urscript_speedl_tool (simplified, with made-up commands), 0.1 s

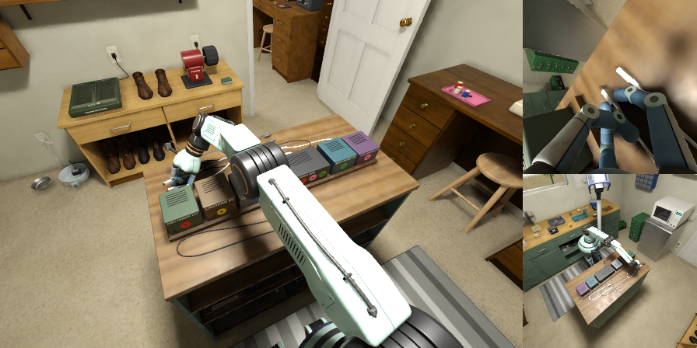R -308 653 518, -53 74 -41, 60 67 44, 21, tips 0 27 99, 14 6 143, -13 1 142. Base. Camera 1527, 0 75 67, 100 0 0

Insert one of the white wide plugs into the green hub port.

speedl(in_tool([0.000, 0.000, 0.000, 0.00, 0.00, 0.00]), a=5)
rq_move(217)
set_thumb([0.000, -0.010, 0.010])
set_index([0.000, 0.000, 0.000])
set_middle([0.000, 0.014, 0.007])
set_base([0.000, 0.000, 0.00])
